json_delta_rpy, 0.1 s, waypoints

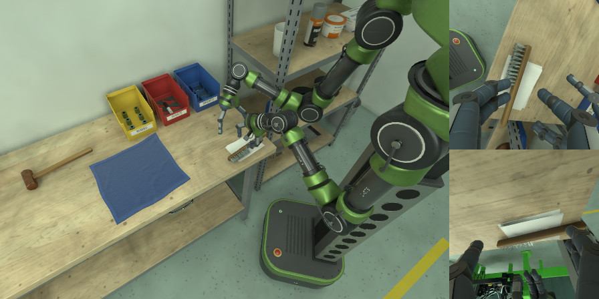R 488 -157 980, -31 40 -86, -79 -61 0, 126, tips 0 -72 146, 12 70 147, -12 71 147. L 426 -65 1010, 29 -14 -95, 86 -39 32, 40, tips 0 29 146, 12 -28 147, -12 -27 146. Camera 373 596 1781, 13 -60 -79, -98 -21 0

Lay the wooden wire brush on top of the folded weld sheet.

{"right": {"position": {"x": 5.1, "y": -5.1, "z": 12.0}, "rotation": {"roll": -0.2, "pitch": 0.1, "yaw": 0.3}, "thumb": {"thumb_x": 0.0, "thumb_y": 0.1, "thumb_z": 0.1}, "index": {"index_x": 0.0, "index_y": 0.9, "index_z": -0.1}, "middle": {"middle_x": 0.0, "middle_y": -0.1, "middle_z": 0.1}}, "left": {"position": {"x": 15.3, "y": 33.8, "z": 30.0}, "rotation": {"roll": 0.5, "pitch": -0.3, "yaw": 8.4}, "thumb": {"thumb_x": 0.0, "thumb_y": -0.3, "thumb_z": -0.1}, "index": {"index_x": 0.0, "index_y": -0.4, "index_z": -0.1}, "middle": {"middle_x": 0.0, "middle_y": -0.4, "middle_z": 0.1}}}
